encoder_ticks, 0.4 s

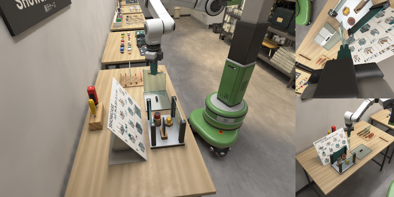R joints 28 103 -106 111 97 -71 -46, 819 153 338, -1 0 -100, 80 60 -1, 2. Torso joints 593. Base. Camera 1187 867 768, -33 -73 -60, -90 44 -4
2363,3220,842,3315,3154,1243,1521,2,593,0,0,2048

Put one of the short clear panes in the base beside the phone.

2208,3211,884,3175,3193,1180,1420,0,592,0,0,2048
